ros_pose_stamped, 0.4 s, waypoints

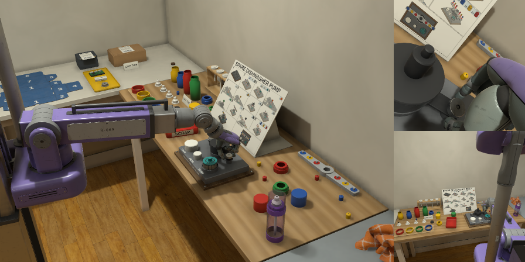R 689 -15 915, -2 0 -100, 100 8 -2, 10, tips 14 26 122, 16 70 123, 7 31 72, -8 28 67, -16 31 57. Base. Camera 207 -1366 1856, 22 84 -50, 96 -28 -5
pose: {position: {x: 0.6892, y: -0.0147, z: 0.9146}, orientation: {x: -0.679, y: -0.734, z: 0.007, w: 0.005}}
gripper: {position: 0.0098}
thumb: {thumb_x: 0.0143, thumb_y: 0.0258, thumb_z: 0.1219}
index: {index_x: 0.0156, index_y: 0.0698, index_z: 0.1231}
middle: {middle_x: 0.0067, middle_y: 0.0313, middle_z: 0.0724}
ring: {ring_x: -0.0082, ring_y: 0.0284, ring_z: 0.0666}
little: {little_x: -0.0165, little_y: 0.0306, little_z: 0.0566}
base: {forward: 0.0000, left: 0.0000, turn_left: 0.000}

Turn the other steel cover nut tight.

pose: {position: {x: 0.6898, y: -0.0149, z: 0.9146}, orientation: {x: -0.335, y: -0.942, z: 0.002, w: 0.005}}
gripper: {position: 0.0084}
thumb: {thumb_x: 0.0155, thumb_y: 0.0294, thumb_z: 0.1218}
index: {index_x: 0.0156, index_y: 0.0641, index_z: 0.1222}
middle: {middle_x: 0.0058, middle_y: 0.0362, middle_z: 0.0865}
ring: {ring_x: -0.0092, ring_y: 0.0313, ring_z: 0.0780}
little: {little_x: -0.0176, little_y: 0.0326, little_z: 0.0708}
base: {forward: -0.0001, left: 0.0001, turn_left: 0.000}
